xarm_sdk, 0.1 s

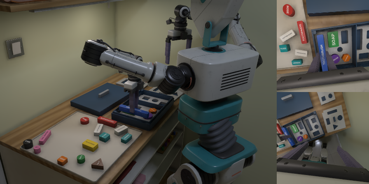R 367 -61 1094, 0 0 -100, 0 -100 0, 128. L 327 240 884, 0 0 -100, 52 -86 0, 25. Base. Camera -663 836 1523, 77 -48 -42, -52 -85 2
right.set_servo_cartesian([367.5, -60.7, 1094.3, -180.0, 0.0, 0.0])
right.set_gripper_position(850)
left.set_servo_cartesian([327.5, 240.5, 884.3, 179.9, -0.3, 31.1])
left.set_gripper_position(168)
base.move(0.0, 0.0, 0.0)

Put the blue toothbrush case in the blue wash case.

right.set_servo_cartesian([367.5, -60.9, 1094.3, -180.0, 0.0, 0.0])
left.set_servo_cartesian([328.8, 239.9, 878.3, 179.9, -0.3, 31.1])
left.set_gripper_position(129)
base.move(-0.2, 0.0, 0.0)
